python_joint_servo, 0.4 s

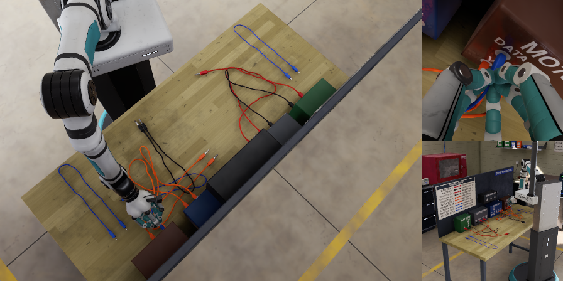R joints 15 63 108 -44 -40 117, 645 -46 108, 67 28 -69, 16 -96 -22, 3, tips 0 -7 143, 9 -1 144, 3 8 145, -7 11 147, -11 -5 146. Torso joints 932. Base. Camera 783 58 1351, -27 15 -95, 37 93 4
arm.servo_j([0.267, 1.098, 1.888, -0.766, -0.693, 2.033])
arm.gripper.move(0.003)
arm.move_thumb(0.000, -0.007, 0.143)
arm.move_index(0.009, -0.001, 0.144)
arm.move_middle(0.003, 0.008, 0.145)
arm.move_ring(-0.007, 0.011, 0.147)
arm.move_little(-0.011, -0.005, 0.146)
torso.move(0.932)
base.move(0.000, 0.000, 0.000)

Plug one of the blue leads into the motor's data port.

arm.servo_j([0.275, 1.094, 1.906, -0.760, -0.712, 2.016])
arm.gripper.move(0.043)
arm.move_thumb(0.000, -0.028, 0.147)
arm.move_index(0.027, -0.009, 0.147)
arm.move_middle(0.017, 0.023, 0.147)
arm.move_ring(-0.017, 0.024, 0.146)
arm.move_little(-0.028, -0.009, 0.146)
base.move(0.001, 0.000, 0.001)
